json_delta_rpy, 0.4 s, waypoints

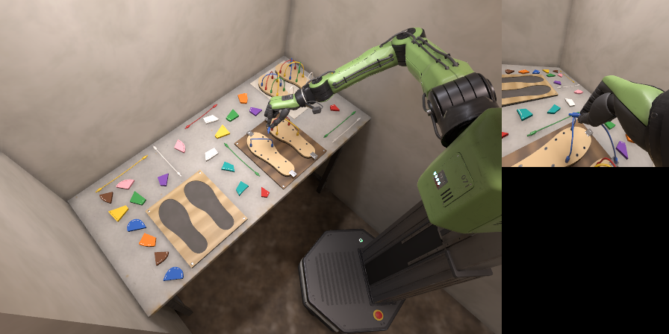R 438 -438 176, 36 23 -90, 92 -25 31, 0, tips 16 37 126, 16 52 126, 6 44 67, -10 41 60. Base. Camera 558 264 1105, -4 -49 -87, -100 6 1

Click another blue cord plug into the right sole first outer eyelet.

{"arm": {"position": {"x": 7.8, "y": 20.1, "z": -2.8}, "rotation": {"roll": -17.4, "pitch": 0.0, "yaw": 0.0}, "thumb": {"thumb_x": 0.0, "thumb_y": 10.0, "thumb_z": -3.0}, "index": {"index_x": 1.0, "index_y": -6.0, "index_z": -2.0}, "middle": {"middle_x": 0.0, "middle_y": 0.8, "middle_z": -0.7}, "ring": {"ring_x": 0.0, "ring_y": -0.3, "ring_z": -0.7}}}
